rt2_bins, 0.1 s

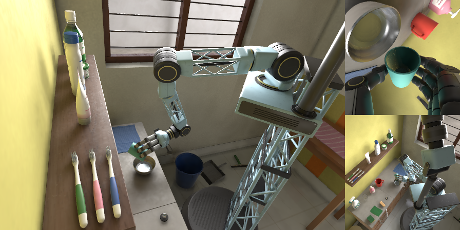R 581 272 932, 55 78 -31, -32 54 78, 62, tips 0 -45 176, 30 39 178, 0 40 178, -30 36 178. Camera 177 1021 1787, 26 -78 -57, -91 -40 13

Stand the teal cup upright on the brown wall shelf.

0 132 127 133 137 145 123 175 128 128 128 128 128 128 128 128 128 128 128 128
